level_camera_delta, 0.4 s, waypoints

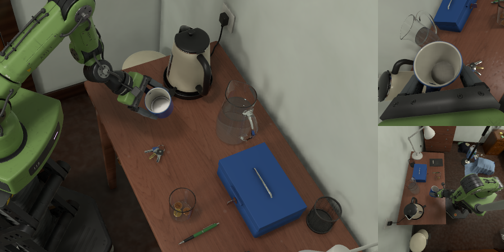R -5 1215 917, 76 65 3, -34 44 -83, 79. Camera 1409, 6 82 57, 100 -7 0

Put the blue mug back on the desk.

R422526629465465505491
